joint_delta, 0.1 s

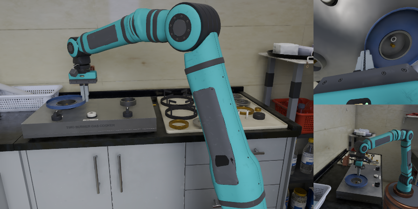R joints -44 15 87 -1 77 44, 606 516 104, 2 0 -100, 0 100 0, 3. Camera -461 302 402, 95 -9 -30, -10 -99 -2

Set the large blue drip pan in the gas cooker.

R500500506502492499497
